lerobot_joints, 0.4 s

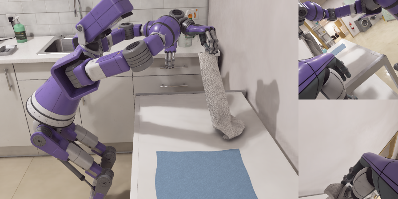R joints 146 31 -88 88 33 -113 77, 638 -246 341, 34 -49 -80, 57 -57 59, 1, tips 7 34 124, 25 48 125, 3 52 127, -13 50 123. L joints 129 63 -94 86 -37 80 102, 489 221 113, -4 -25 -97, 13 96 -26, 45, tips 15 -17 124, 21 -77 125, 4 -77 125, -12 -77 122. Torso joints 339. Camera 375 -1399 712, 0 89 -45, 100 -2 -3
{"right_j1.pos": 146.2, "right_j2.pos": 31.0, "right_j3.pos": -88.4, "right_j4.pos": 88.4, "right_j5.pos": 32.6, "right_j6.pos": -113.0, "right_j7.pos": 76.6, "right_grip.pos": 1, "right_thumb_x.pos": 7.3, "right_thumb_y.pos": 34.1, "right_thumb_z.pos": 124.3, "right_index_x.pos": 24.6, "right_index_y.pos": 48.2, "right_index_z.pos": 125.1, "right_middle_x.pos": 3.3, "right_middle_y.pos": 51.8, "right_middle_z.pos": 126.6, "right_ring_x.pos": -13.4, "right_ring_y.pos": 50.2, "right_ring_z.pos": 122.9, "left_j1.pos": 129.1, "left_j2.pos": 62.5, "left_j3.pos": -93.5, "left_j4.pos": 86.1, "left_j5.pos": -36.7, "left_j6.pos": 79.5, "left_j7.pos": 101.9, "left_grip.pos": 47, "left_thumb_x.pos": 15.0, "left_thumb_y.pos": -16.5, "left_thumb_z.pos": 124.3, "left_index_x.pos": 21.0, "left_index_y.pos": -77.0, "left_index_z.pos": 125.2, "left_middle_x.pos": 3.8, "left_middle_y.pos": -76.8, "left_middle_z.pos": 125.4, "left_ring_x.pos": -12.4, "left_ring_y.pos": -77.5, "left_ring_z.pos": 121.7, "t1.pos": 339.2}

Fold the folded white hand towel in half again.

{"right_j1.pos": 154.3, "right_j2.pos": 28.4, "right_j3.pos": -104.0, "right_j4.pos": 100.9, "right_j5.pos": 50.3, "right_j6.pos": -115.8, "right_j7.pos": 97.9, "right_grip.pos": 0, "right_thumb_x.pos": 17.0, "right_thumb_y.pos": 58.3, "right_thumb_z.pos": 116.2, "right_index_x.pos": 20.0, "right_index_y.pos": 36.8, "right_index_z.pos": 120.4, "right_middle_x.pos": 4.3, "right_middle_y.pos": 43.4, "right_middle_z.pos": 122.2, "right_ring_x.pos": -12.4, "right_ring_y.pos": 45.8, "right_ring_z.pos": 120.6, "left_j1.pos": 129.4, "left_j2.pos": 62.5, "left_j3.pos": -93.5, "left_j4.pos": 86.0, "left_j5.pos": -36.7, "left_j6.pos": 79.7, "left_j7.pos": 102.1, "left_grip.pos": 47, "left_thumb_x.pos": 14.9, "left_thumb_y.pos": -16.6, "left_thumb_z.pos": 124.3, "left_index_x.pos": 21.2, "left_index_y.pos": -77.6, "left_index_z.pos": 124.7, "left_middle_x.pos": 3.8, "left_middle_y.pos": -76.7, "left_middle_z.pos": 125.5, "left_ring_x.pos": -12.4, "left_ring_y.pos": -76.7, "left_ring_z.pos": 121.6, "t1.pos": 337.6}
